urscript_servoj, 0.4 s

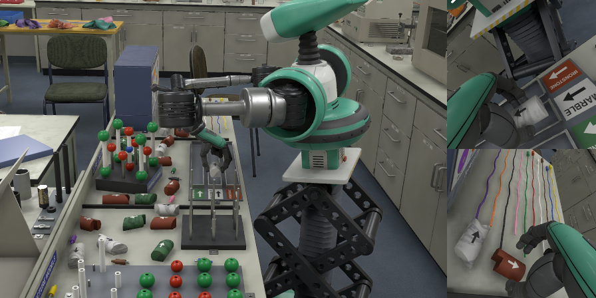R joints 79 35 -76 65 -140 100 -69, 620 -332 847, 0 0 -100, 11 -99 0, 51, tips 15 14 124, 24 80 125, 6 80 125, -10 41 66, -21 39 59. L joints 99 36 -107 108 126 -74 -95, 318 51 860, -3 -1 -100, 91 41 -3, 32, tips 15 -23 124, 24 -70 126, 6 -70 125, -10 -43 56, -22 -42 51. Torso joints 233. Base. Camera -302 1600 1562, 33 -87 -36, -93 -37 3
servoj([1.3773, 0.6088, -1.3312, 1.1421, -2.4357, 1.7460, -1.2076]) # right
rq_move(121) # right
set_thumb([0.015, 0.014, 0.124]) # right
set_index([0.024, 0.080, 0.125]) # right
set_middle([0.006, 0.080, 0.125]) # right
set_ring([-0.010, 0.041, 0.066]) # right
set_little([-0.021, 0.039, 0.059]) # right
servoj([1.7293, 0.6358, -1.8761, 1.8911, 2.1936, -1.2858, -1.6614]) # left
rq_move(171) # left
set_thumb([0.015, -0.023, 0.124]) # left
set_index([0.024, -0.070, 0.126]) # left
set_middle([0.006, -0.070, 0.125]) # left
set_ring([-0.010, -0.043, 0.056]) # left
set_little([-0.022, -0.042, 0.051]) # left
set_torso([0.233])
set_base([0.000, 0.000, 0.0000])

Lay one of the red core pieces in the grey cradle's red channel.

servoj([1.3450, 0.5890, -1.3468, 1.1020, -2.4467, 1.6977, -1.1902]) # right
rq_move(165) # right
set_thumb([0.015, 0.023, 0.124]) # right
set_index([0.024, 0.076, 0.125]) # right
set_middle([0.006, 0.076, 0.125]) # right
set_ring([-0.010, 0.041, 0.065]) # right
servoj([1.6878, 0.6262, -1.8902, 1.8674, 2.1647, -1.2686, -1.6813]) # left
rq_move(210) # left
set_thumb([0.016, -0.033, 0.122]) # left
set_index([0.024, -0.065, 0.125]) # left
set_middle([0.005, -0.065, 0.124]) # left
set_ring([-0.010, -0.044, 0.056]) # left
set_base([0.000, 0.000, 0.0001])
